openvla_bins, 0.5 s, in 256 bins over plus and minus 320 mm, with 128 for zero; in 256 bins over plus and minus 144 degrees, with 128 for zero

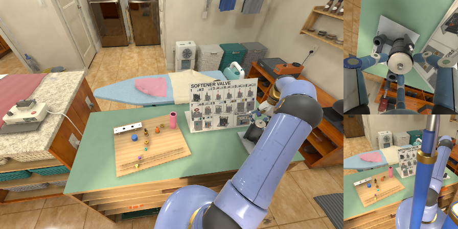R 480 47 807, 0 71 70, -4 -70 71, 59, tips 0 -38 140, 32 19 139, -32 18 138. Base. Camera 749, 0 -69 -72

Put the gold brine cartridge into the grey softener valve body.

100 120 121 128 128 128 105 128 128 128 128 128 128 128 128 128 128 128 128
